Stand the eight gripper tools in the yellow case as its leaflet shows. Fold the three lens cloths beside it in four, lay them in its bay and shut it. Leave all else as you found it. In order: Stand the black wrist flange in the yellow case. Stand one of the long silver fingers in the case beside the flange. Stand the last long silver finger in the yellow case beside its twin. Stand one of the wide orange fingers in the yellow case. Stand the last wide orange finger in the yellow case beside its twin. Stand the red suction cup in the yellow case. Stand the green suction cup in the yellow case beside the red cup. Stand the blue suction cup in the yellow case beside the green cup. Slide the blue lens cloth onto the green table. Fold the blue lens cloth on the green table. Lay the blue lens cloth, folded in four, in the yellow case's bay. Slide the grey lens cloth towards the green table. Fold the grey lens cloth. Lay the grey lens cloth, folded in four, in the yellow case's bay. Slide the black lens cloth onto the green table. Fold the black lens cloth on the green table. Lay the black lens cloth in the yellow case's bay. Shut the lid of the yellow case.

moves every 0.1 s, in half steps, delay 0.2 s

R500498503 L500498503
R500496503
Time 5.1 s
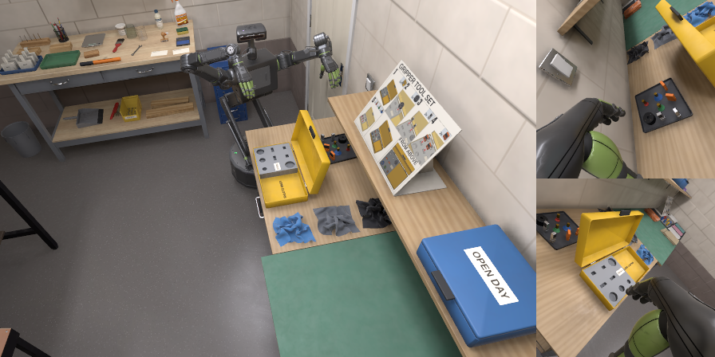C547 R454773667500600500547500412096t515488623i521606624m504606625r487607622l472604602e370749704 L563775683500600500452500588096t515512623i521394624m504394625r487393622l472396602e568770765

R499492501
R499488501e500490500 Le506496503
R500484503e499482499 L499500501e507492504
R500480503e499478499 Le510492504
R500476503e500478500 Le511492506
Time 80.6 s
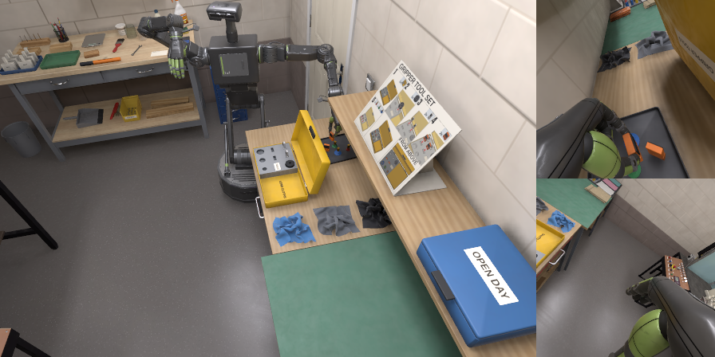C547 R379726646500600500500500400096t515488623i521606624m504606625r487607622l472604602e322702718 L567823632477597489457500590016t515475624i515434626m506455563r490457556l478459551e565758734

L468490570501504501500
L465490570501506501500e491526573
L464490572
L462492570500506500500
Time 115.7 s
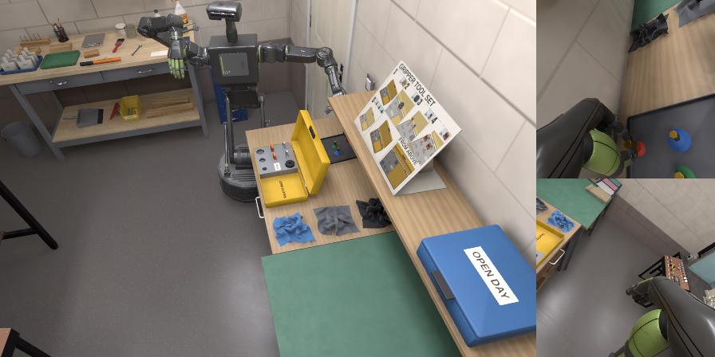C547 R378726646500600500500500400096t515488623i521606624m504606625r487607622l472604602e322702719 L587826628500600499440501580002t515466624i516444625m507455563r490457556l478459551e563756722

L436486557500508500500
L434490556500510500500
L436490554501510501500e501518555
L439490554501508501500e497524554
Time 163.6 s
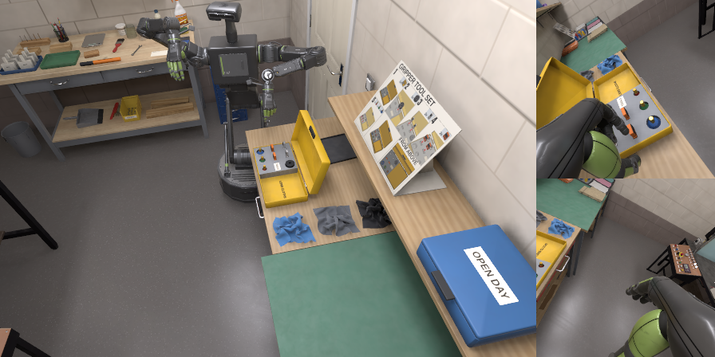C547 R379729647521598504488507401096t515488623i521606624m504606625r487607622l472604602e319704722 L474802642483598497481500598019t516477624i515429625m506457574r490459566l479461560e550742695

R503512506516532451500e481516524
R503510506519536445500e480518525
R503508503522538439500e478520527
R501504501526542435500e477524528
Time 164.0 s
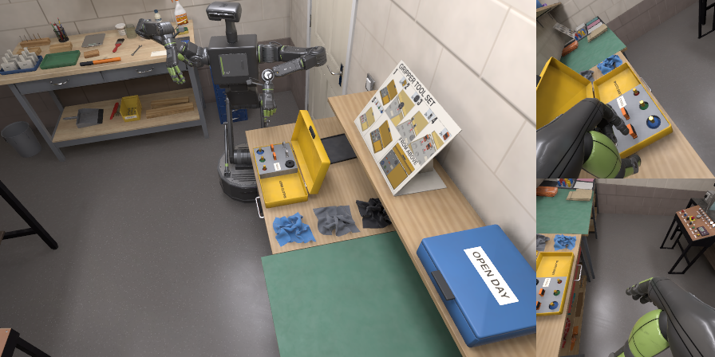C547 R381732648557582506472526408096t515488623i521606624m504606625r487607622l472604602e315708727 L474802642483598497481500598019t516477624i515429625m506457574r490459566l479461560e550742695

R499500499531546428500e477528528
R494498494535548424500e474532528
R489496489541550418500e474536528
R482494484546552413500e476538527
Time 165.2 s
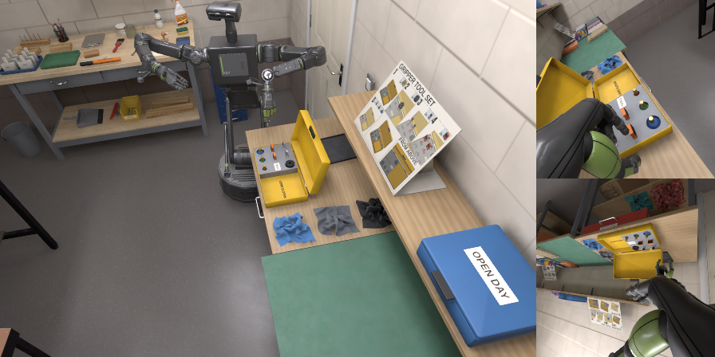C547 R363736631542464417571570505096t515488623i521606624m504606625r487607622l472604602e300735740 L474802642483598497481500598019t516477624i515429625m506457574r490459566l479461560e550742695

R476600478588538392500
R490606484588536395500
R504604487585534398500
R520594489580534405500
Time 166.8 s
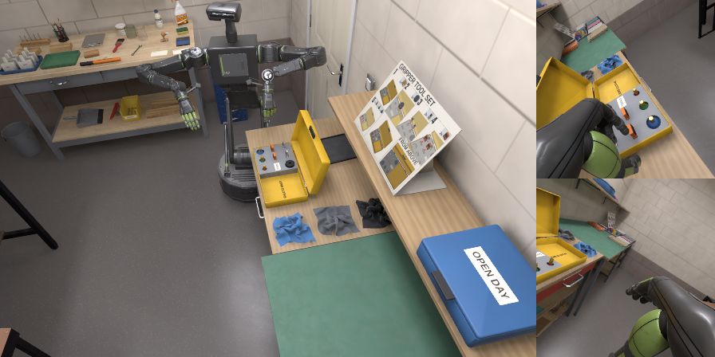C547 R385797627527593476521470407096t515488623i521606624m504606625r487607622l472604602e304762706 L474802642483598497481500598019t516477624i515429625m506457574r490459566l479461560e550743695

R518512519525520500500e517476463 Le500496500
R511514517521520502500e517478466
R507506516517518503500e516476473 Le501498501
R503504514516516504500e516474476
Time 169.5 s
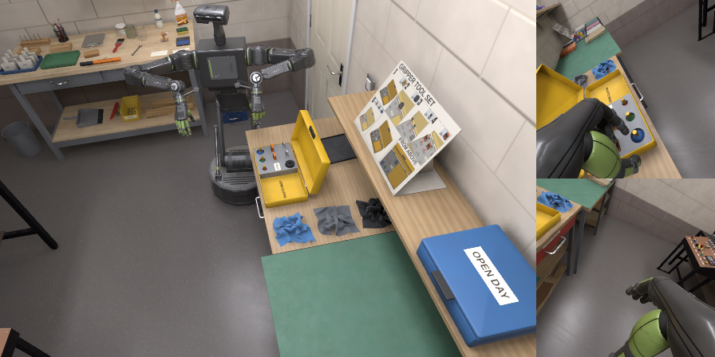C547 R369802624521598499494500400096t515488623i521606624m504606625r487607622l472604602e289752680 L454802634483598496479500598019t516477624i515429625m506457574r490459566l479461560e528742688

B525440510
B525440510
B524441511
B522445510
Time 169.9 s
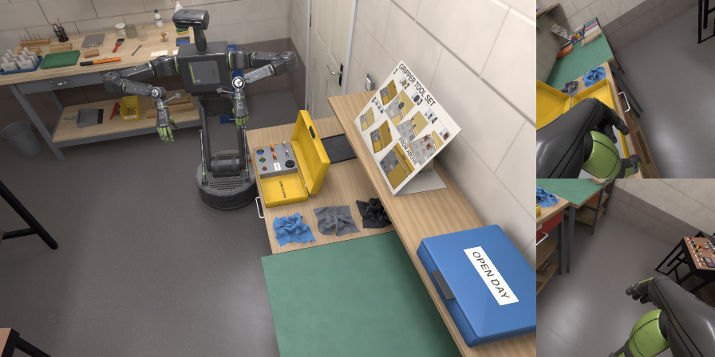C547 R347802611521598499498500400096t515488623i521606624m504606625r487607622l472604602e265752665 L432802624483598496476500597019t516477624i515429625m506457574r490459566l479461560e504742680

B520451508
B517458507
B514466506
B510475505
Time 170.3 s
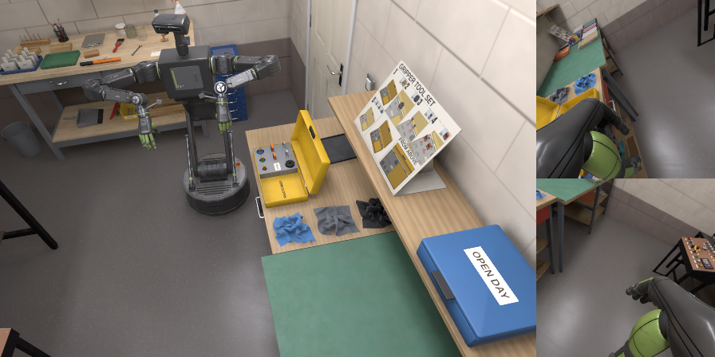C547 R328802600521598500500500400096t515488623i521606624m504606625r487607622l472604602e246752651 L412802614483598495473500596019t516477624i515429625m506457574r490459566l479461560e484742674

B506485503
B503494501
B503498500
B506499502
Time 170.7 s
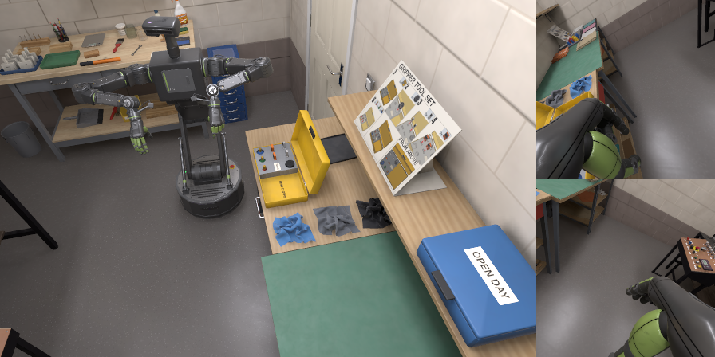C547 R322802596521598500501500400096t515488623i521606624m504606625r487607622l472604602e240751646 L406802611483598495472500596019t516477624i515429625m506457574r490459566l479461560e478742671

B511498503
B516496504
B521495506
B525494507
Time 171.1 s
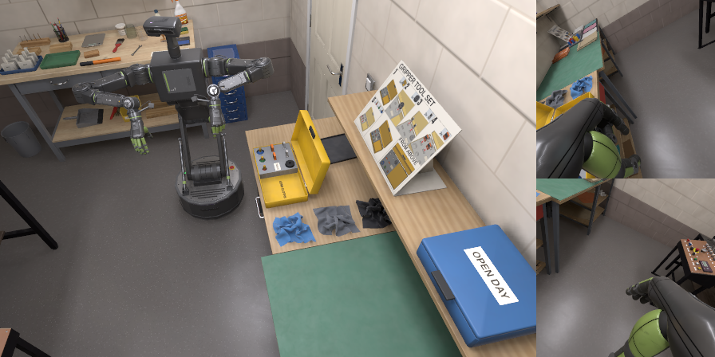C547 R323802592520598500502500400096t515488623i521606624m504606625r487607622l472604602e239752641 L407802608483598495471500596019t516477624i515429625m506457574r490459566l479461560e477742667

B529493508
B533492509
B537492510
B541491511
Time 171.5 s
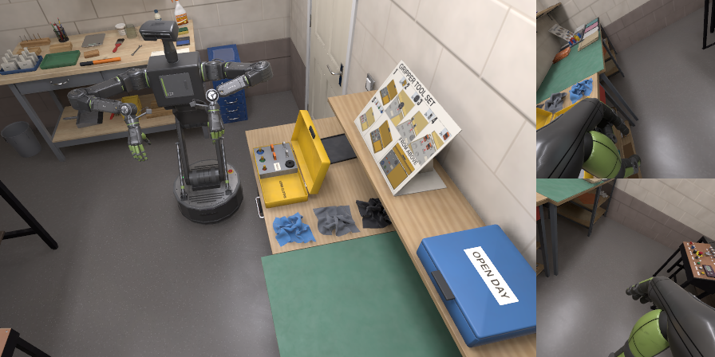C547 R324802578521598501505500400096t515488623i521606624m504606625r487607622l472604602e239752625 L408802596483598494469500595019t516477624i515429625m506457574r490459566l479461560e476742657

B545490512
B548489512
B550489513
B553488514
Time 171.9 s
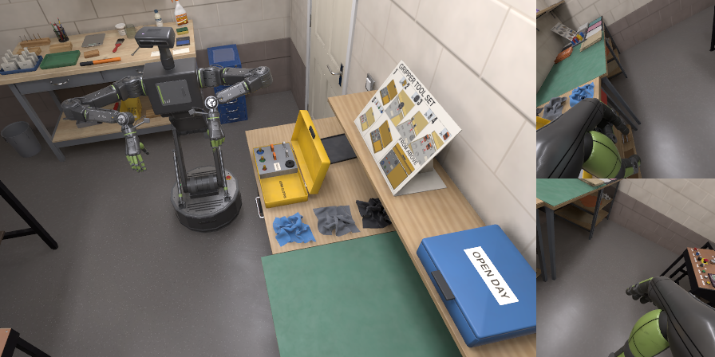C547 R327802557521598502508500400096t515488623i521606624m504606625r487607622l472604602e240752602 L410802578483598494466500594019t516477624i515429625m506457574r490459566l479461560e476742642

B555488515
B557487516
B559487516
B561486516
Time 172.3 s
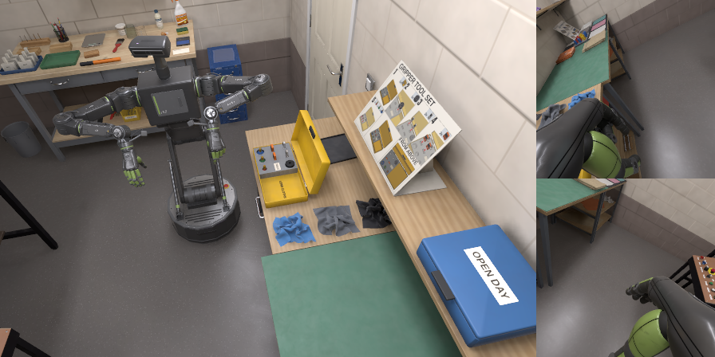C547 R331802532520598503513500401096t515488623i521606624m504606625r487607622l472604602e243752572 L413802557484598493461500592019t516477624i515429625m506457574r490459566l479461560e477742623

B562486516
B563486517
B563486517
B563486517
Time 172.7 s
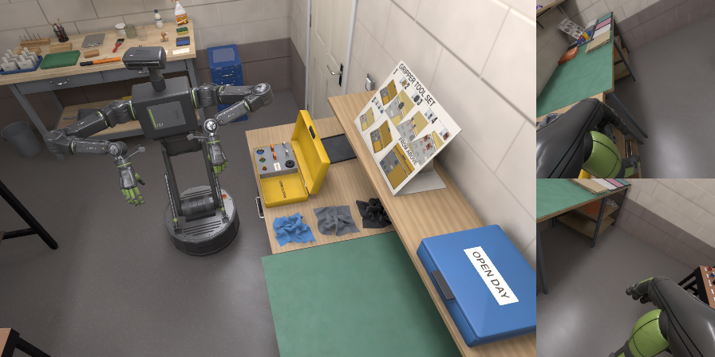C547 R337802503520598504518500402096t515488623i521606624m504606625r487607622l472604602e247752539 L418802532484598492457500590019t516477624i515429625m506457574r490459566l479461560e478742602

B562486517
B562486517
B561487516
B560487516
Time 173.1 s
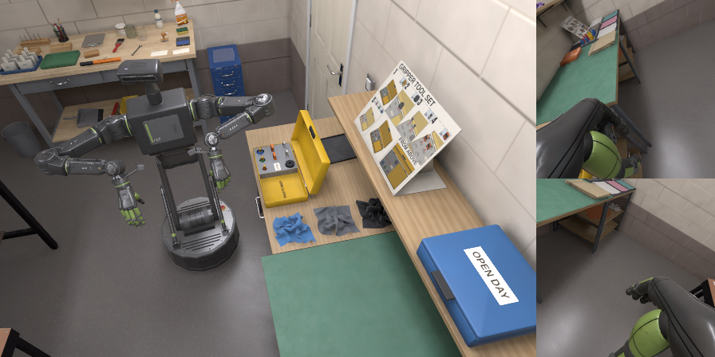C547 R345802475520598505523500403096t515488623i521606624m504606625r487607622l472604602e253752506 L424802508485598492452500588019t516477624i515429625m506457574r490459566l479461560e480742581

B558487516
B556487515
B554488514
B551489514
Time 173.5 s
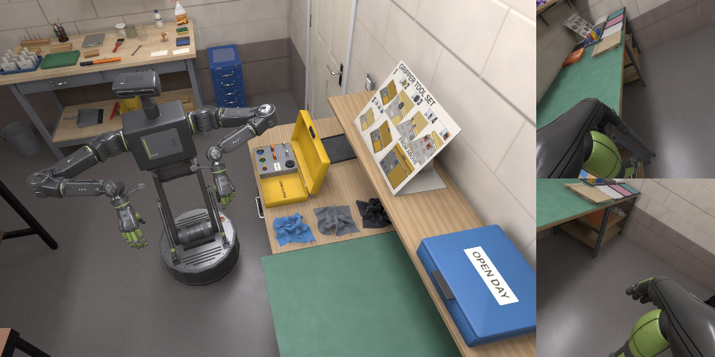C547 R354802448520598506527500404096t515488623i521606624m504606625r487607622l472604602e260752475 L431802485485598491448500585019t516477624i515429625m506457574r490459566l479461560e484742561

B548489513
B545489512
B542490511
B539492510
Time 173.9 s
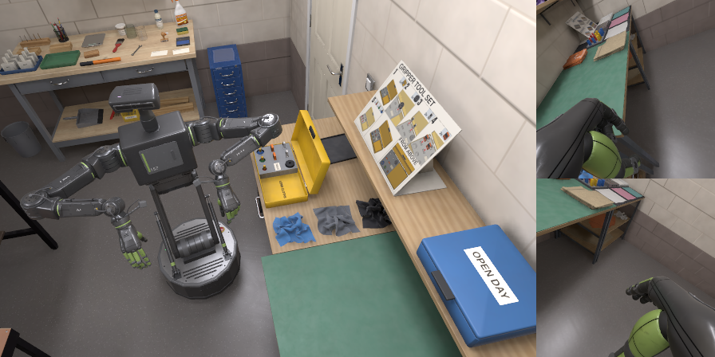C547 R362802427520598506531500405096t515488623i521606624m504606625r487607622l472604602e267752450 L438802467485598490445500583019t516477624i515429625m506457574r490459566l479461560e487742545

B535492509
B531493509
B527494508
B522495506
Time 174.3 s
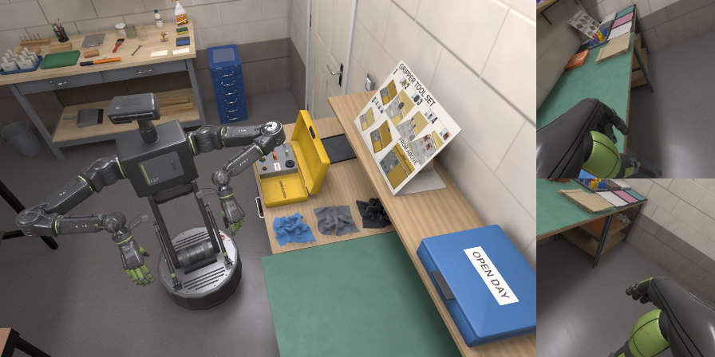C547 R368802411519598507534500406096t515488623i521606624m504606625r487607622l472604602e273752432 L443802453486598490442500582019t516477624i515429625m506457574r490459566l479461560e490742533

B517496504
B513497503
B509498502
B504499502
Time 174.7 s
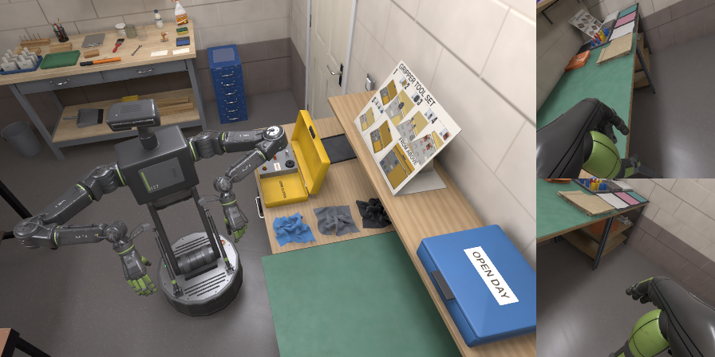C547 R372802403519598507535500406096t515488623i521606624m504606625r487607622l472604602e276752422 L446802446486598490441500581019t516477624i515429625m506457574r490459566l479461560e492742526

B502499503
B504497508
B508494516
B512491525
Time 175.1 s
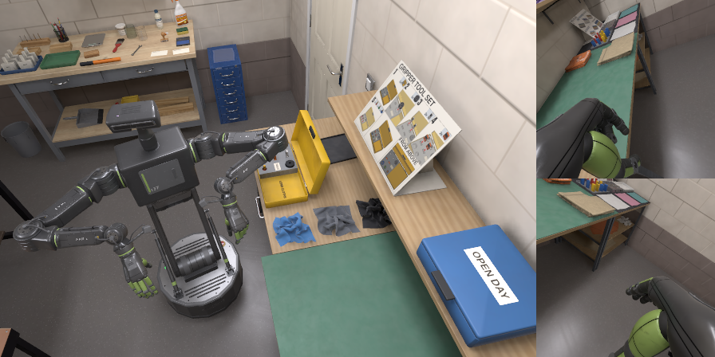C547 R373802402519598507536500407096t515488623i521606624m504606625r487607622l472604602e278752419 L447802446486598489440500580019t516477624i515429625m506457574r490459566l479461560e492742526

B516489533
B520487540
B523485546
B526483552
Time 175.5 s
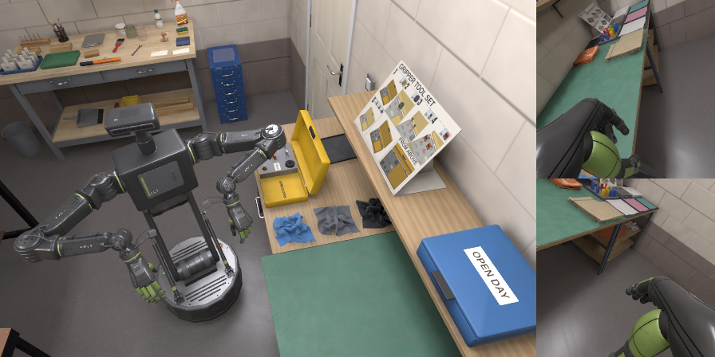C547 R384802395518598509545500411096t515488623i521606624m504606625r487607622l472604602e287752404 L453802446487598488433500574019t516477624i515429625m506457574r490459566l479461560e490742530

B529482559
B532480564
B534478569
B537477573
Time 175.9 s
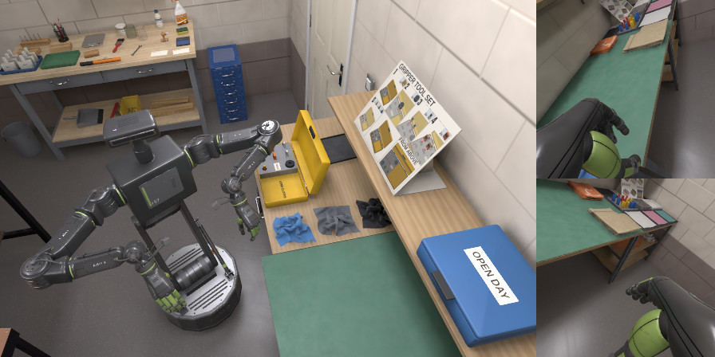C547 R404802386517598512560500420096t515488623i521606624m504606625r487607622l472604602e308752378 L463802449489598486421500561019t516477624i515429625m506457574r490459566l479461560e485742538

B539476576
B540476579
B541475581
B541475582
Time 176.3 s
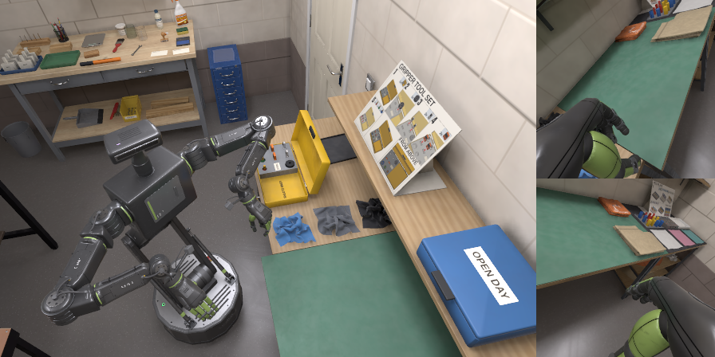C547 R433802380513598516577500436096t515488623i521606624m504606625r487607622l472604602e341752350 L476802454493598484409500541019t516477624i515429625m506457574r490459566l479461560e477742546

B541475583
B541475582
B541475581
B540476579
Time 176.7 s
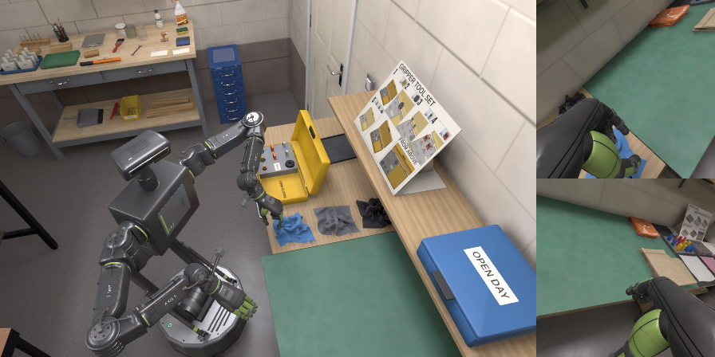C547 R465802381509598519590500457096t515488623i521606624m504606625r487607622l472604602e384752329 L489802464497598483401500517019t516477624i515429625m506457574r490459566l479461560e466742553

B538476577
B537477573
B535478569
B532480564
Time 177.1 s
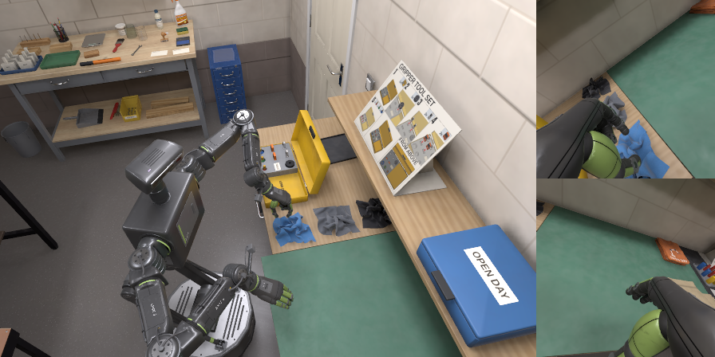C547 R494802389504598520598500480096t515488623i521606624m504606625r487607622l472604602e427752320 L498802475501598482400500494019t516477624i515429625m506457574r490459566l479461560e455742557

B529482558
B526483552
B523485546
B519487540
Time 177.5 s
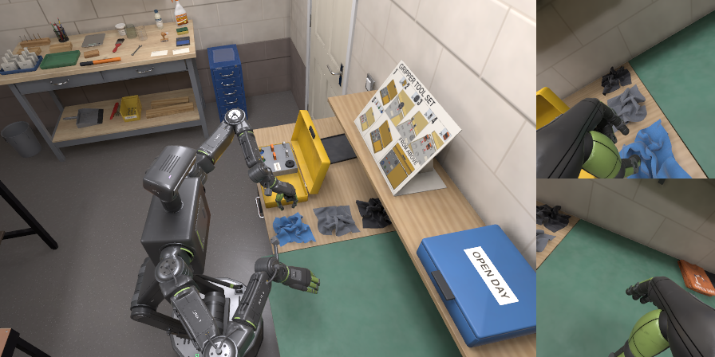C547 R515802400500598521600500497096t515488623i521606624m504606625r487607622l472604602e462752319 L503802485504598483403500476019t516477624i515429625m506457574r490459566l479461560e446742558

B515490532
B512492524
B508494517
B504497509
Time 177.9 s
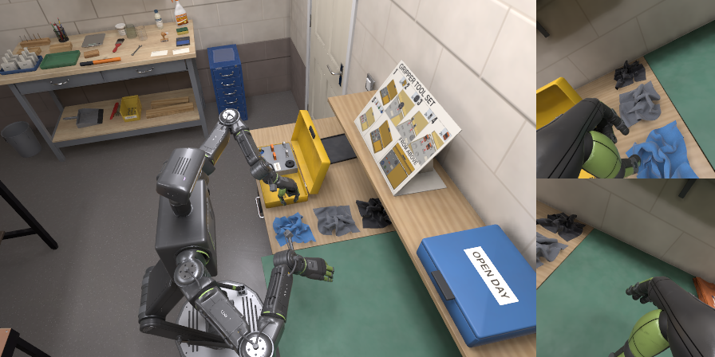C547 R526802408498598521600500508096t515488623i521606624m504606625r487607622l472604602e481752322 L505802491506598483406500466019t516477624i515429625m506457574r490459566l479461560e441742558

hold
hold
hold
hold
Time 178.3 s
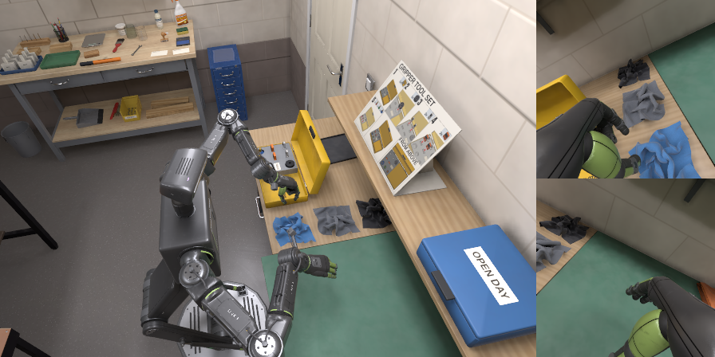C547 R527802410498598521600500509096t515488623i521606624m504606625r487607622l472604602e483752323 L505802493506598483406500465019t516477624i515429625m506457574r490459566l479461560e440742558

hold
hold
hold
hold
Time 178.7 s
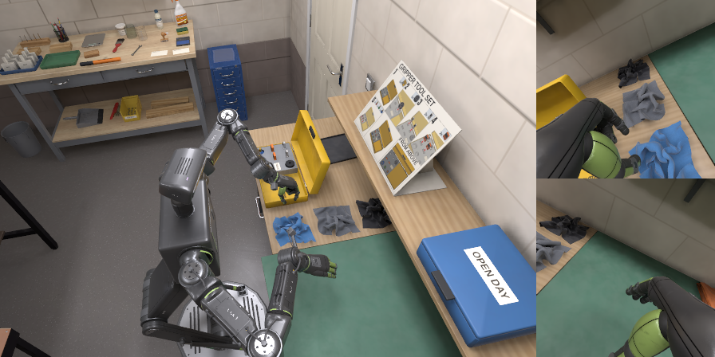C547 R527802410498598521600500509096t515488623i521606624m504606625r487607622l472604602e483752323 L505802493506598483406500465019t516477624i515429625m506457574r490459566l479461560e440742558

Rm500499500
Ri498500500m500485500r500492501l500499501
Ri496500500m500453485r500462496l502480507
Ri495500500m501446465r502438471l505448498
Rm502461454r502449450l507439471
Ri498500500m502484466r503477453l505461452
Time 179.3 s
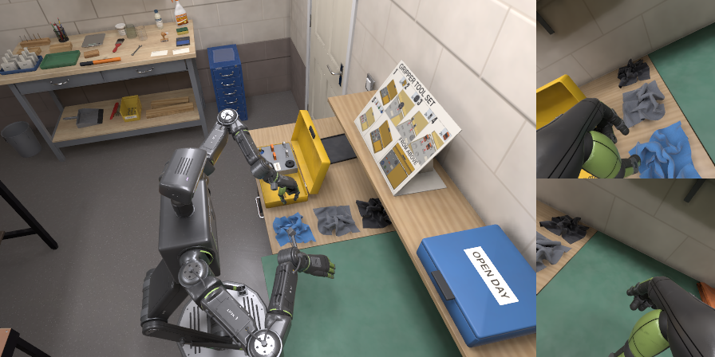C547 R527802410498598521600500509080t515488623i517606624m504559609r487563614l474577609e483752323 L505802493506598483406500465019t516477624i515429625m506457574r490459566l479461560e440742558

Rl502488465
Rl500501484
Rr500500498l501500497
R496500504500498500500t500503501i500497501m500500499r500500498l500501497 L497500500500502500500
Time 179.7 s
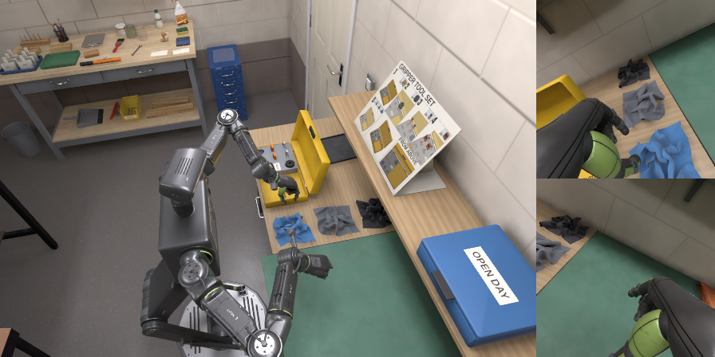C547 R527802410498598521600500509072t515488623i515605624m506543575r490540567l479538562e483752323 L505802493506598483406500465019t516477624i515429625m506457574r490459566l479461560e440742558

R491502511499494499500t500508502i500492502m500500498r500500497l501500497 L496502501501508499500
R486506522499490499500t500504501i500497501m500500499r500500499l500501498 L491506503501514499500t499498500i500502500
R481510529499488499500t500501500m500500501r500500501 L489510506503520500500t500494499i501507499m500500499r500500499l500499498
R475512538497484500500t500501500i500497500m500500501r500500501 L487512507503524500500t500499500i500502500m500500501r500501500l500499500
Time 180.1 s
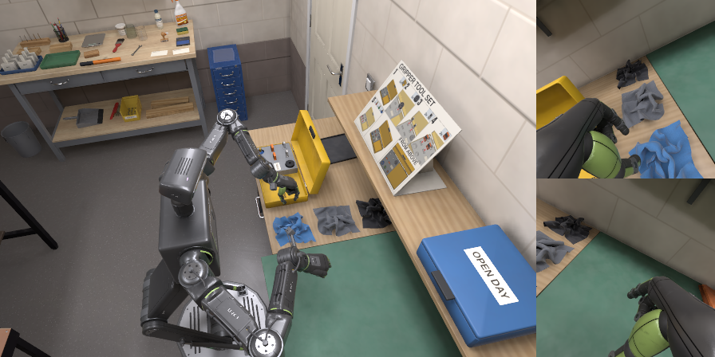C547 R526803412498598520599499513063t515494625i515600625m506543573r490540565l479539559e485752324 L504803493506599484405501470018t515477624i515430625m506457574r490459566l479461560e438743559

R473514546496480499500t500509502i500488502m500500499r500500499l500500499 L487514507501528499500t500502500i500498500l500500501
R473516549497478497500t500505500i500495500m499500500r499500500l500500501 L486516508501532499500t499502501r500500501
R470516549497478497500i500499499m500500501r500500501l500500501 L486516508504532499500
R470516549497478497500t500500499i500499499m500500501r500500501e528500540 L484516507504532499500
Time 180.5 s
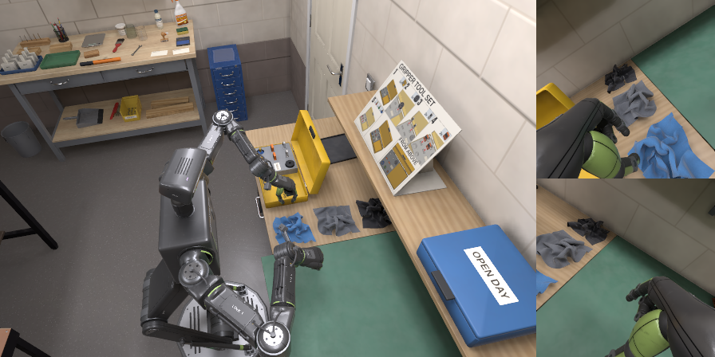C547 R520806422496598517596499527054t515499626i515593626m506543574r490540565l479539559e490753330 L502806495503599485400501491017t515476624i516431625m506457574r490460566l478461560e432746562

R471516548497478497500t500503500i500497500 L484516507504532499500
R471514548497478497500t500504500i500495500 L484516507503532500500i499501500
R471516548496478499500t500504500i500495500 L486516505501532499500
R471516548496478499500t500509500i500495500 L487516507503530497500t501500500e477502505
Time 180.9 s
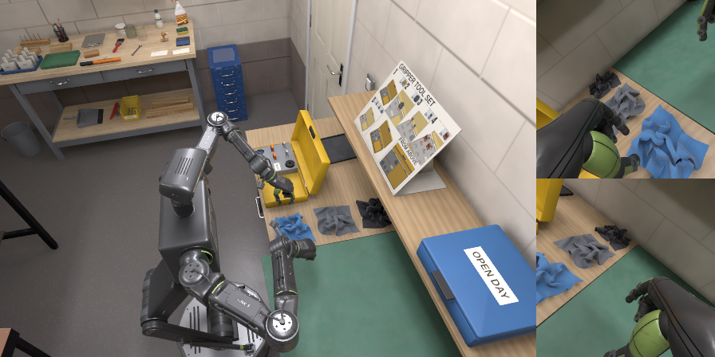C547 R514810432496599514590498543051t516501625i515590626m506543575r490540566l478539560e496754338 L499811496500599487401502515017t514476624i515430625m506457574r490460566l478461560e425749564

R470516549497478497500t499504500i499495500 L486516508504530499500
R470516549499478499500t500510500i500495500 L484514507504532499500
R471516548499478499500t500503500i500495500e519502548 L484516504503532500500
R471516548497478497500t500509500i500495500 L484518504503534500500
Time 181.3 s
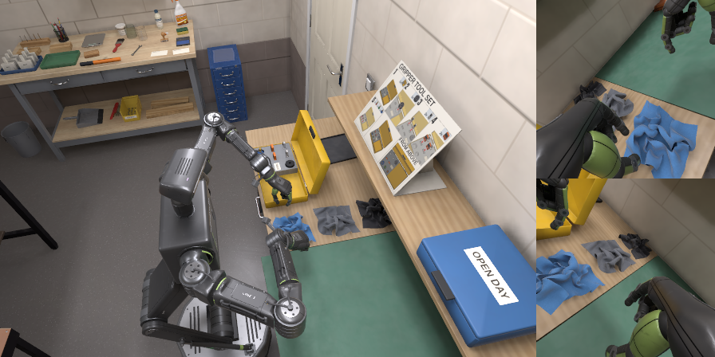C547 R508814444495599510582498558040t515509625i515584625m506543575r490540566l478539560e501756349 L496814498498599490407502538017t515476625i515431625m506457574r490460566l478461560e421750565

R468516551497476497500t500502500i500495500 L486518505504534499500
R468518551496476499500t500509500i500495500 L486518505504534499500t500496500i501502500l501500499
R470518549496478499500t500504500i500495500 L487516504504534499500t500492499i501507499m500500498r500500498l501500498
R474520545497478497500t500509500i500495500 L487518504504532499500t499500500i500501500m500499500r499500500l501500500
